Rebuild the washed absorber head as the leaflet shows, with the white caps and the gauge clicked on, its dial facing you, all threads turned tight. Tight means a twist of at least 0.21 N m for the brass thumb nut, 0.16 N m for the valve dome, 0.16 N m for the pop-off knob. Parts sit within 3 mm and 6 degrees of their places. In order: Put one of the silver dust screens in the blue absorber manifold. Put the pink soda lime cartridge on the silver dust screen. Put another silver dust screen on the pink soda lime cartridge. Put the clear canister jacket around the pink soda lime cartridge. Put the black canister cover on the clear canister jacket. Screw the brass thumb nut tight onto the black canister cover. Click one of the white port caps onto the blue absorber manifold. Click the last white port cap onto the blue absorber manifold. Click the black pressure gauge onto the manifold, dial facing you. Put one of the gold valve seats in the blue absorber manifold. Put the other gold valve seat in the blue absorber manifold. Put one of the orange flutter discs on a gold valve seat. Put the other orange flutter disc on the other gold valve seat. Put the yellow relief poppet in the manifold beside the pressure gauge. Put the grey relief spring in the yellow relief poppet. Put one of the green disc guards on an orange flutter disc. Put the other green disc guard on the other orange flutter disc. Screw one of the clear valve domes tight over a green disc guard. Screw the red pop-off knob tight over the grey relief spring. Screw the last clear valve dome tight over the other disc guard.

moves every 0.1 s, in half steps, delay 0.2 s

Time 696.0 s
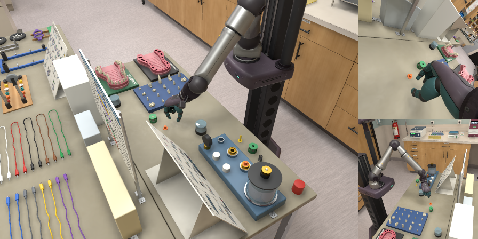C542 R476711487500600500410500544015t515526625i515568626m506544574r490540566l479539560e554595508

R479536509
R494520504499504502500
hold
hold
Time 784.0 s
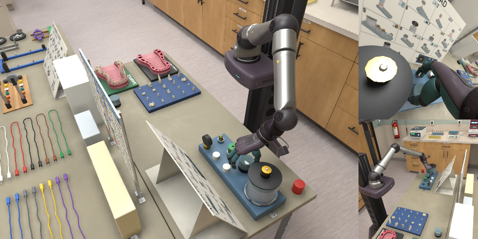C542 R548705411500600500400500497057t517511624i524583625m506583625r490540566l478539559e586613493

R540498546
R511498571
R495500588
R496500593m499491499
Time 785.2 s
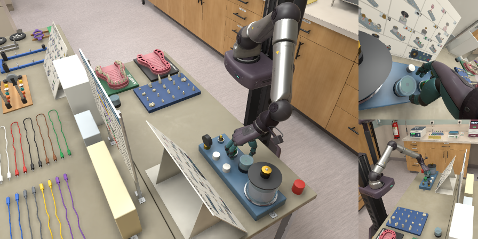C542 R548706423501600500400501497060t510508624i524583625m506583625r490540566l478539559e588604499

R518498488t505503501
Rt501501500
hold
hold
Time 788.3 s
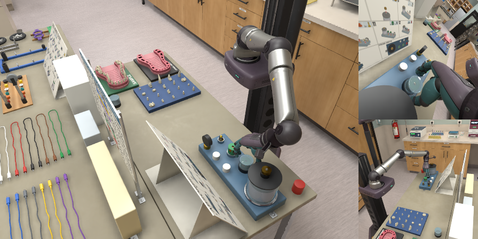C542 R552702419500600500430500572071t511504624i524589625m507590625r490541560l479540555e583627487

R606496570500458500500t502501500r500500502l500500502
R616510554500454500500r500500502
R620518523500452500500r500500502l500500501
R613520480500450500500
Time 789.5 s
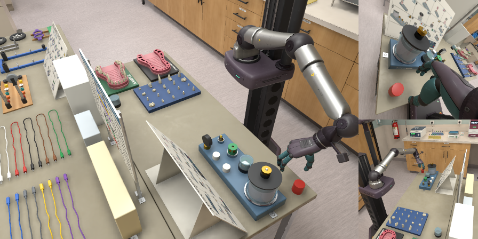C542 R596707403500600501400500504070t515505624i524589626m506590625r490540566l479539560e604633490

R508524486498492499500
hold
hold
hold
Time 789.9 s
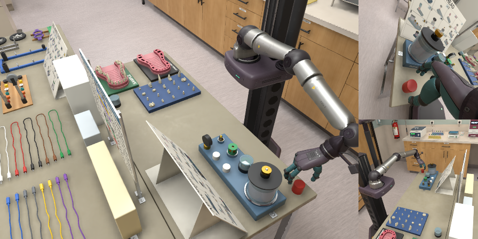C542 R598711400500600500400500498070t515505624i524589626m506590625r490540566l479539560e603642488

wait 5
R499510504t500504500i500496500m500495500
R499524504
R499536504t500504500i500496500m500495500
R499538504t500504500i500495500m500495500
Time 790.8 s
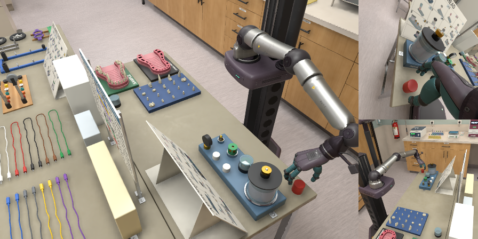C542 R598712400500600500400500499064t515507624i524586626m506586625r490540566l479539560e603643488

R499530504t500504500i500495500m500495500
R499518504499500502500t500504500i500495500m500495500
Rt500504500i500495500m500495500
Rt500504500i500495500m500495500
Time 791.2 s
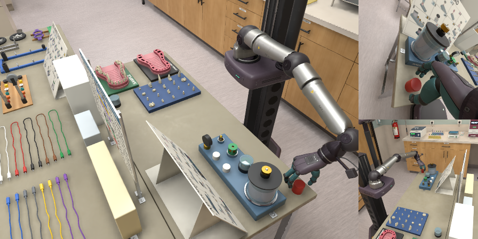C542 R598718400500600500400500498055t515511624i524581626m506581625r490540566l479539560e603646487

R499498504500500500500t500504500i500495500m500495500
Rt500504500i500495500m500495500
Rt500504500i500494500m500495500
Rt500504500i500494500m500495500
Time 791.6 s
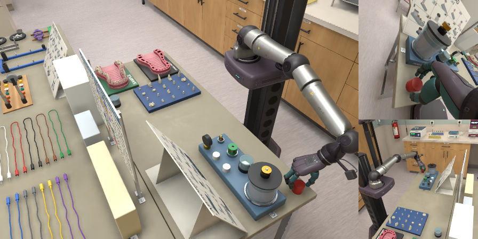C542 R598718400500600500400500498044t515516624i524575626m506574625r490540566l479539560e603647487

Rt500505500i500494500m500495500
Rt500500499i500494500m500494500
Rt500505499i499497499m500498499
R500498504t501515497i499495498m500496497r500501498l500500498
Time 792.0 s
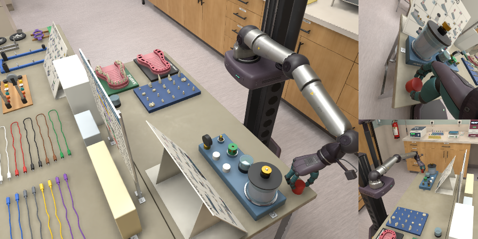C542 R598718400500600500400500499035t515519625i524569626m506569626r490540566l479539560e603647487

R500494504t502524495i499493498m500493497r500500497
R500488504t502523495i499490498m500491497r500500497l501500497
R499482504i498488497m500489497r500500497
R499476504r500500497l501501497
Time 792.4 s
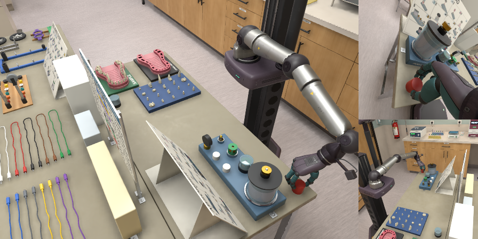C542 R598718400500600500400500499032t515521624i524569626m506569625r490540563l479539557e603646487

R499474504m499489496r500500497
R499472504r500500497l500500498
Rr500500497l500500498
hold
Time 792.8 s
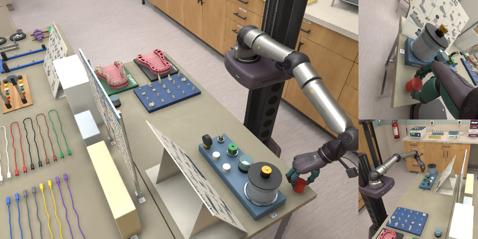C542 R598714400500600500400500499032t515521624i524568626m506568625r491540560l479540554e603644487

hold
Rr499501499l500501499
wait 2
R496478509500502500500r500501499l500501499
R491458518
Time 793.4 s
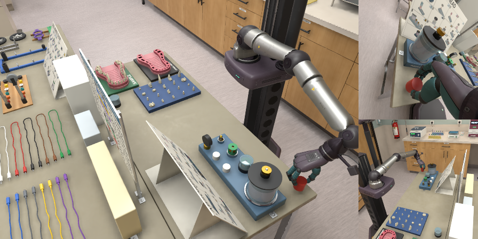C542 R598713400500600500400500498032t515521624i524568626m506568625r490541557l479541552e603643487

R476440540500504500500
R459438561500506500500r500502499
R442448587500506500500
R429460603500508500500
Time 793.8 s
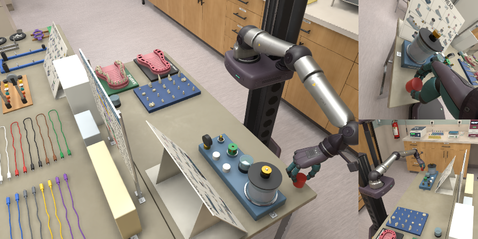C542 R595706404500600500400500500032t515521624i524568626m506568625r490542556l478542551e604630491

R423472614500508500500
R420480617500508500500
R414482615502510501500
R407482610502510501500
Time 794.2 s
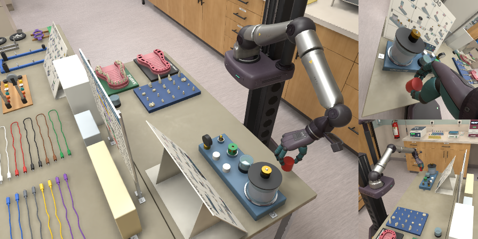C542 R584700421500600499400500504032t515521624i524568626m506568625r490543556l478542551e603608501

R400482601502510501500
R393484591500510500500
R385484579500510500500
R380484571500508500500
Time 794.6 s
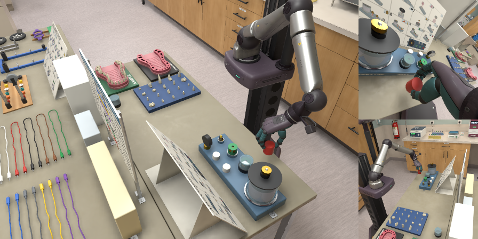C542 R570698435500600500400500509032t515521624i524568626m506568625r490543556l478542551e598595510

R376482565502508501500
R375484561502508501500
R379488558502508501500
R387496552500508500500
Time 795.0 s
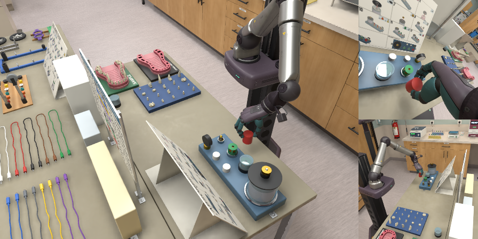C542 R548695448500600500401500514032t515521624i524568626m506568625r490543556l478542551e591589515

R411510540
R439522530t500521495m500490497
R470522516
hold
